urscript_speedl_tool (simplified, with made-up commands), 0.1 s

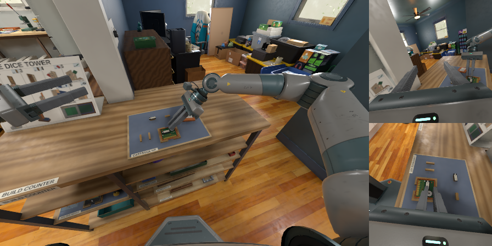R -61 424 398, -65 74 -18, -26 0 96, 15. L -362 204 369, 56 7 82, 81 11 -57, 88. Camera 469, 0 72 70, 100 0 0

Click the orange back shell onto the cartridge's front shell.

right: speedl(in_tool([-0.072, 0.083, -0.092, -0.17, -0.21, 0.15]), a=5)
right: rq_move(171)
left: speedl(in_tool([0.000, 0.001, -0.001, 0.00, 0.00, 0.00]), a=5)
left: rq_move(79)
